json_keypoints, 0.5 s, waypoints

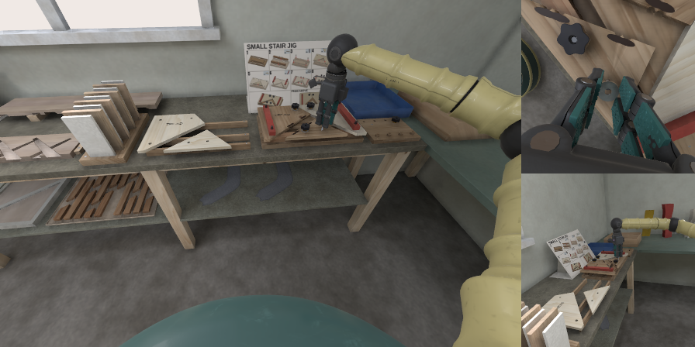R 817 -274 85, 0 0 -100, 71 -71 0, 23. Base. Head -2 45. Camera 131 -4 493, 71 -3 -71, -4 -100 0
{"arm": {"points": [816.7, -274.3, 205.2, 801.7, -259.1, 85.1, 832.3, -289.7, 85.2]}, "base": [0.0, 0.0, 0.000], "head": [-0.041, 0.784]}

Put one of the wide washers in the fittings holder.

{"arm": {"points": [827.5, -347.9, 228.5, 816.6, -332.0, 108.4, 838.4, -365.0, 108.6]}}
